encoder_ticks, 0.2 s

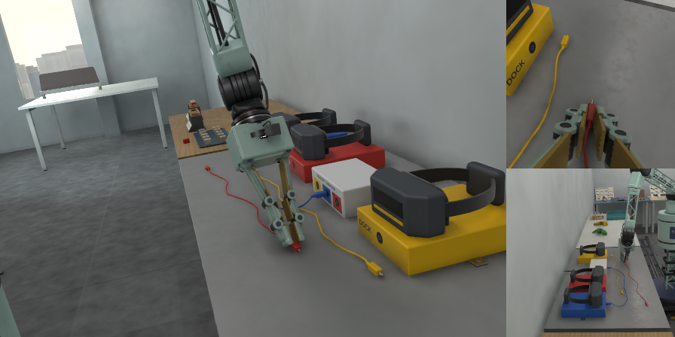R joints 39 63 103 -36 44 -15, 437 -505 30, -54 -8 -84, -15 99 0, 11. Torso joints 226. Camera -330 -309 430, 94 -17 -30, -22 -97 -14
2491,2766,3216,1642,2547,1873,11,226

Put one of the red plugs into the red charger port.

2483,2746,3240,1609,2538,1881,0,226
